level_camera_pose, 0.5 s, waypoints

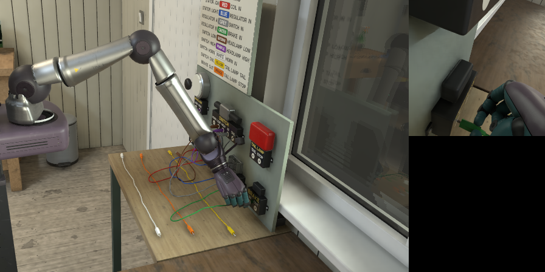R 174 694 1087, 34 93 14, 41 -1 -91, 1, tips 17 34 107, 19 55 108, 7 45 63, -10 43 56, -22 42 51. Base. Camera 742, 3 39 92, 100 -7 0
R543673522534593514541499409001t500500500i500500500m500500500r500500500l500500500 B500500500

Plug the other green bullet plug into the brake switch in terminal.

R546673524534593515541499409000t505522486i505481485r500501500
